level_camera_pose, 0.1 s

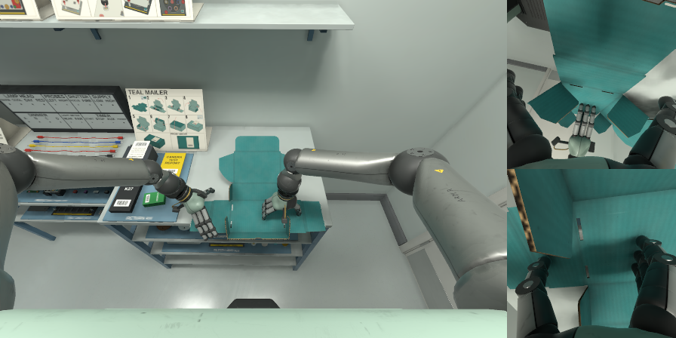R 114 771 372, 0 100 0, -100 0 3, 125, tips 0 -72 145, 23 70 146, 0 71 147, -23 71 146. L -157 747 360, 52 85 -4, -10 11 99, 126, tips 0 102 125, 23 -102 129, 0 -100 130, -23 -103 128. Base. Head 0 52. Camera 1639, 0 79 61, 100 0 0
R528693343500600500400500503125t500500500i500500500m500500500r500500500 L461687340552585496490511599126t500500500i500500500m500500500r500500500 B500500500 E500500

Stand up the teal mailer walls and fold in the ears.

R529695342500600500400500503110t500504501i500499500m500499500r500499500 L462690343558581492510503599126i500499499m500498498
